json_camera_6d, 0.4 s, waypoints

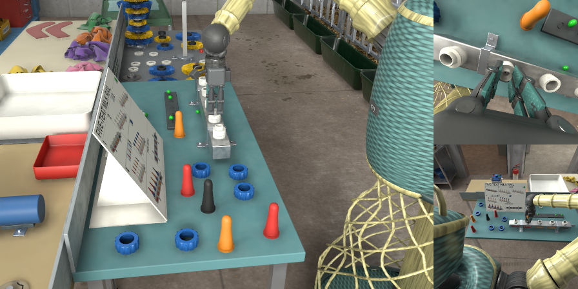R -6 -124 1430, -1 87 50, -14 -49 86, 22. Base. Camera 717, 2 -87 -50
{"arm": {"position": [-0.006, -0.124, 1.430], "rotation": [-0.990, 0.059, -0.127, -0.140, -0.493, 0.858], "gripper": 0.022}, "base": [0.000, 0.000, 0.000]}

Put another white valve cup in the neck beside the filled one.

{"arm": {"position": [-0.006, -0.122, 1.431], "rotation": [-0.990, 0.058, -0.127, -0.139, -0.493, 0.859], "gripper": 0.016}, "base": [0.000, 0.000, 0.000]}
